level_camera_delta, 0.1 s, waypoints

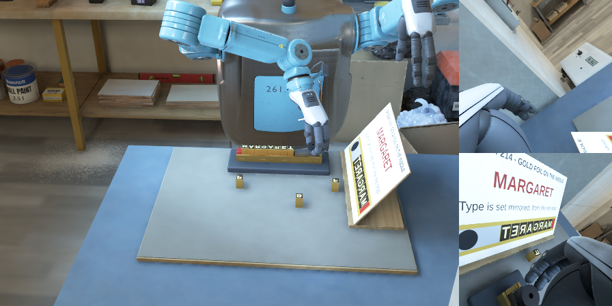R 187 743 1205, 1 100 -1, 29 -1 -96, 31, tips 15 23 125, 24 68 125, 6 70 125. L 339 468 1039, 0 100 0, -9 0 100, 96, tips 15 12 123, 21 -106 124, 4 -106 125. Camera 816, -1 53 85, 100 3 0

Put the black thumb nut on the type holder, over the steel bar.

R500500501500446500503t500499500i500503500m500501500 L501501500
